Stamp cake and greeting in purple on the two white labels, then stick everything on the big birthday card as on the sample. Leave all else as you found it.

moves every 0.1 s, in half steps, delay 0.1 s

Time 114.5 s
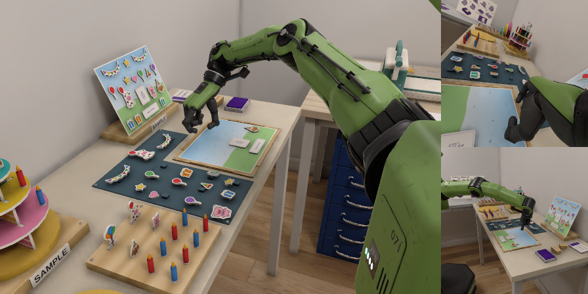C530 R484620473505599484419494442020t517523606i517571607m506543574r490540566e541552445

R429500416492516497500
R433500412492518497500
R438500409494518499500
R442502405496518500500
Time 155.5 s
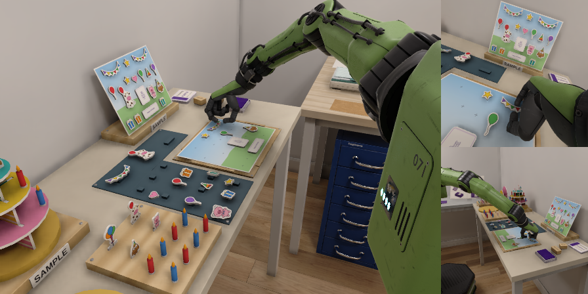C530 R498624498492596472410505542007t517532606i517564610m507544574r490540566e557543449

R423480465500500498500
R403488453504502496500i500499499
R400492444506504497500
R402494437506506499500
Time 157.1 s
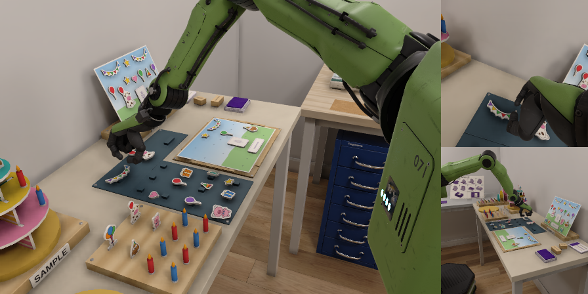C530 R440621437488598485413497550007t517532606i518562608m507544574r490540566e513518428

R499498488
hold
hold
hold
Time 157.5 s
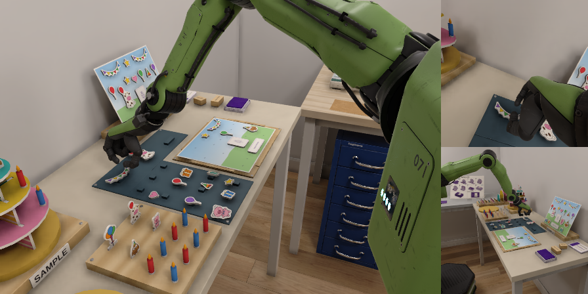C530 R440621434487598485413496550007t517532606i518562608m507544574r490540566e510517426

hold
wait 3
R499512494502502498500t500498500i500502500
R497524492
R497528492502502496500
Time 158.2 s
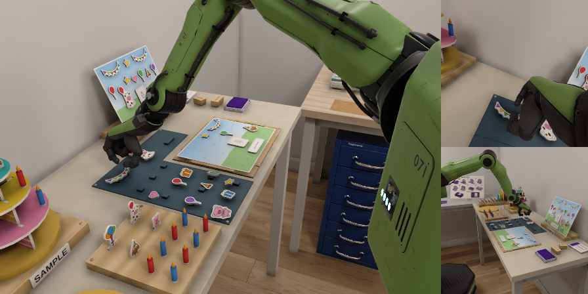C530 R440622434487598485413496550007t517531606i518563608m507544574r490540566e510517425

R498522498502502496500
R500516500
R502508500
R500506500
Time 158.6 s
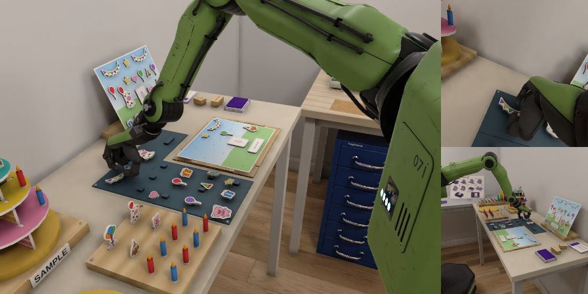C530 R439627433489599487414497551009t517530606i518564608m507544574r490540566e506519422

R500504500
R500502500500500500500
hold
hold
Rt500505500i500495500
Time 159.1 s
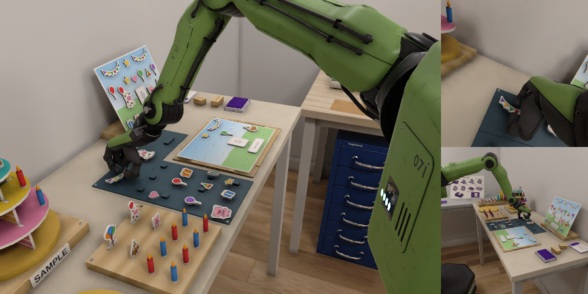C530 R439628433489599487414497551009t517530606i518564608m507544574r490540566e505520422

hold
Ri501495500
Ri501495500
Rt500501500i501495500
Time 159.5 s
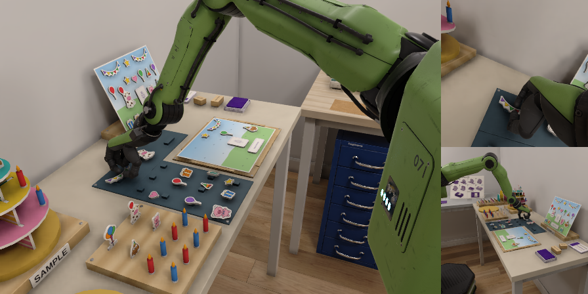C530 R439628433489599487414497551002t518535606i518559608m507544574r490540566e505520422

Rt500501500i500495500
Rt500499500i500499499
Rt500502498i500497497m500500498r500500498
Rm500500497r500500497
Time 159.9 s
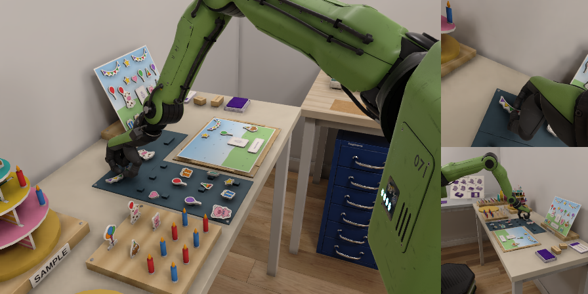C530 R439628433489599487414497551001t518534607i519556608m507544574r490540566e505520422

Rt501505498i501496499m500500497r500500497
Rm500500497r500500497
Rt500504498m500500497r500500497
Rm500500497r500500497
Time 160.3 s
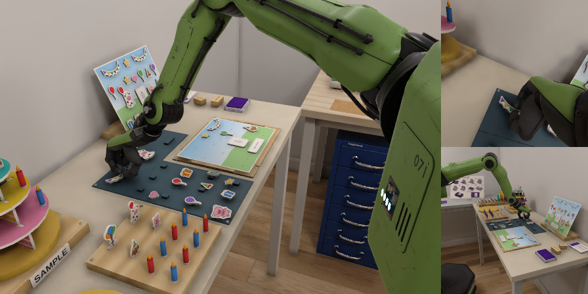C530 R439628433489599487414497551001t518534606i519556608m507544570r490540562e505520422

R500496500t500502499i500497498m500500497r500501498
R500488500498500502500
R500482500498498502500r500501500
R500480500498498502500m500500501
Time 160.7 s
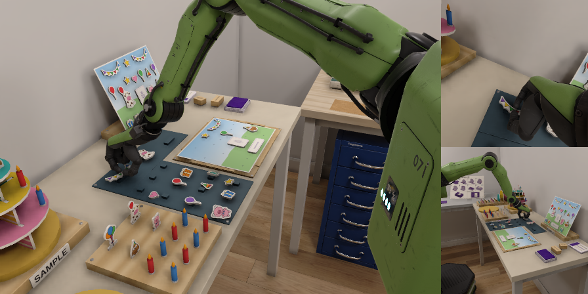C530 R439626433489598487414497551001t518534606i519556608m507544567r490541559e506519423

R500478500498498504500
R500474500498498504500
R500476498498496504500
hold
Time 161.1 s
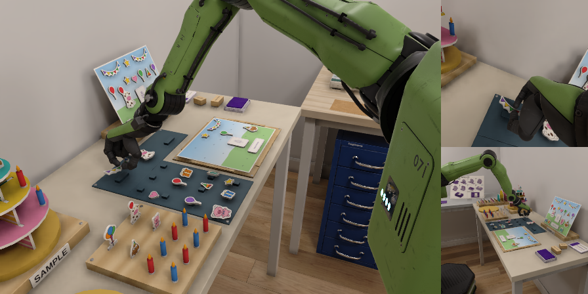C530 R439621433487598485413496550001t518534606i519556608m507544568r490542560e509517425

hold
hold
hold
hold
B500500495
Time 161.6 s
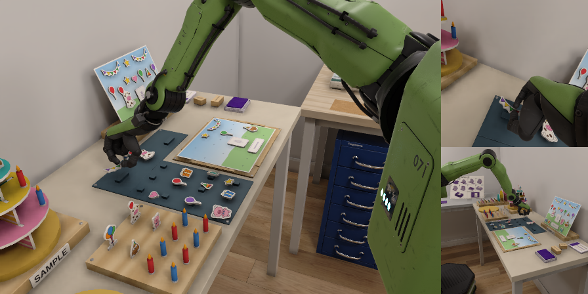C530 R439620433486598484413496549001t518534606i519556608m507544568r490542560e510516425

B500500481
R502500502 B500500462
B500500449
R504498504 B500500448
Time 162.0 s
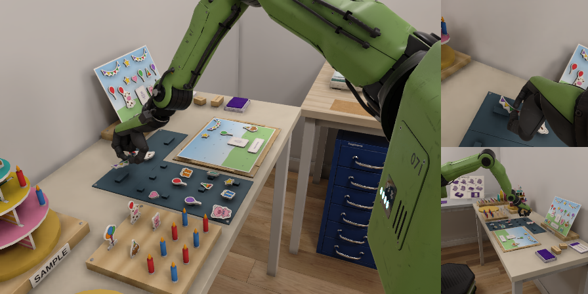C530 R445621439486598485416496553001t518534606i519556608m507544568r490542560e516516429

B500500458
B500500477
R496500496
hold
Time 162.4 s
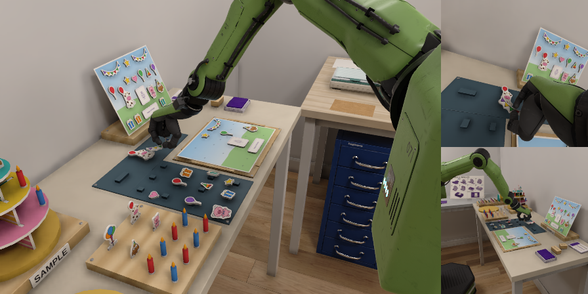C530 R461620456484598487423496563001t518534606i519556608m507544568r490542560e530516436

R496502498
hold
hold
R519490510498492498500
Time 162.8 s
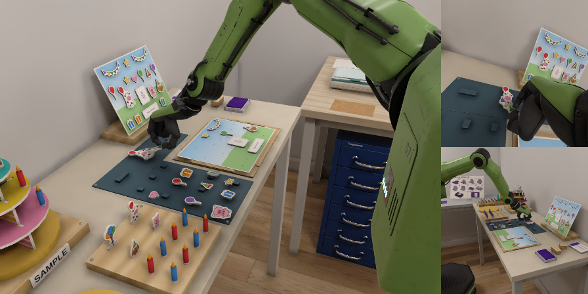C530 R460620455484598487423496563001t518534606i519556608m507544568r490542560e529516435

R538484522498484498500
R557480533496476500500
R566484538496472504500
R564490539495470506500
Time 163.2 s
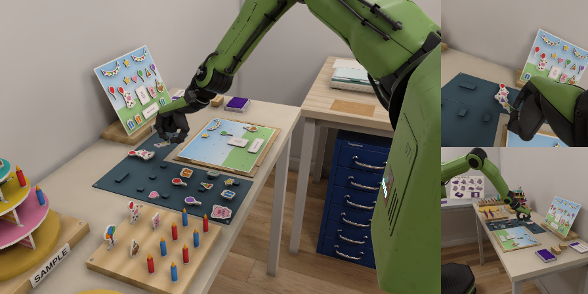C530 R467618459486598484417497555001t518534606i519556608m507544568r490542560e541517441

R557496534495470508500
R543498527497476508500
R530500517497482506500
R515500510
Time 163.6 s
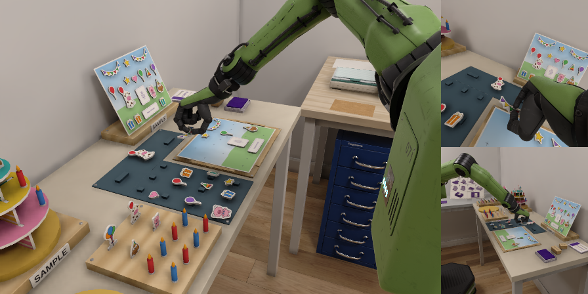C530 R479616466485596478407494537001t518534606i519556608m507544568r490542560e561525449

hold
R500500500
hold
hold
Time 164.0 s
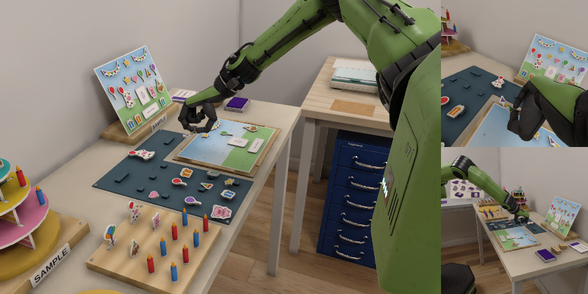C530 R481616467485596477406493533001t518534606i519556608m507544568r490542560e563526449

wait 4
R502506500
R500516500e502518500
R500528500e502530500
R498530500e502530500
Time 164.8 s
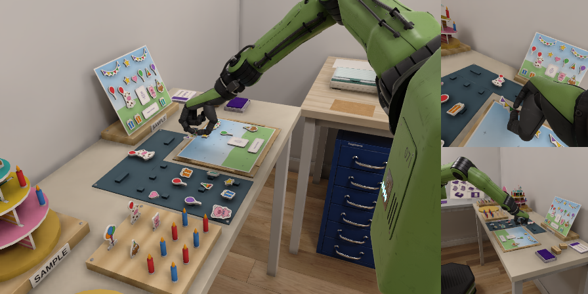C530 R482619467485596477406493534001t518534606i519556608m507544568r490542560e564528449

R500518500e502520500
Re502506500
R500498498
hold
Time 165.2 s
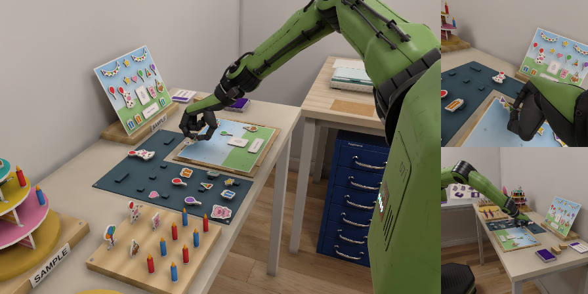C530 R481622467485596477406493534001t518534606i519556608m507544568r490542560e564532449

hold
R500504500502500500500
R500512498506504499500
R500522498511508495500
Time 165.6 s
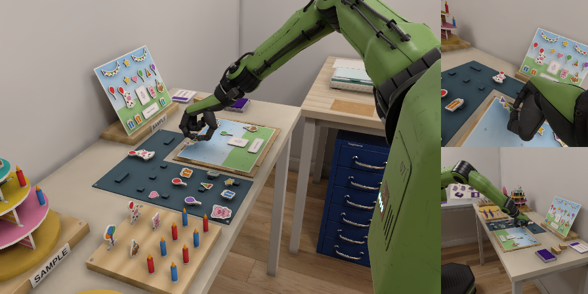C530 R481623467485596478406493534001t518534606i519556608m507544568r490542560e564532449

R498524498509508493500
R498520498507506493500
R500516498505504494500
R500510500505504494500
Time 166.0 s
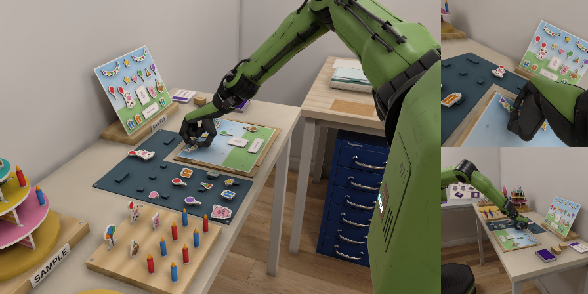C530 R481627467489598485408495538001t518534606i519556608m507544568r490542560e560531449

R500508500
hold
R500504500
R500506500500500498500
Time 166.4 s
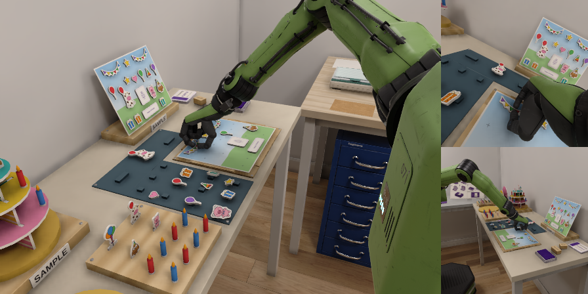C530 R482628467490599486408496540001t518534606i519556608m507544568r490542560e557531448

Rt499502499
Rt499503499m500500499
Ri501496498
Rm500500498r500500499
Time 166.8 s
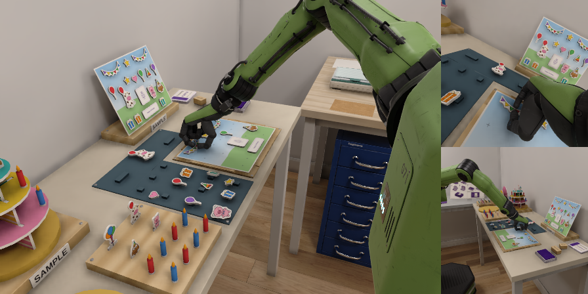C530 R482628467491599486408497540001t518534606i519556608m507544567r490542560e557530448

Rt499504498r500501498
Rm500501498
Rt499503499i500497499
Rt500501500i500499500m500500501r500499501
R500500500t500499500i500501500
R500496500498498502500t500497500i500502500
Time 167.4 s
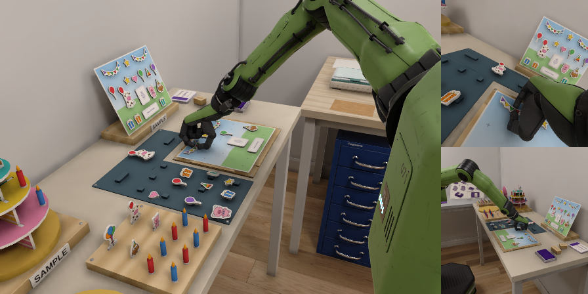C530 R481629467491599486408497540002t518534606i519556608m507544566r490542558e556530448

R500490500498498504500t500496501i500504500
R498488500500500504500t500497500i500504500
R492490501504502502500t500501500i499504500m500499504r500499503
R484496502510508501500m500499505r500499505
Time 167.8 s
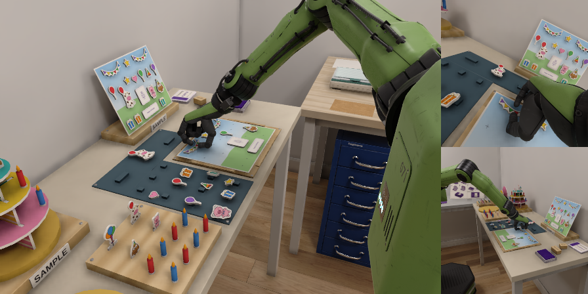C530 R481627467489598486408495539007t518530607i519560607m507544567r490541559e558531448

R479502506514512500500m499500506r500499505
R485506504512510499500r500500504
R494508501506506499500
R500506500502502498500m500500501
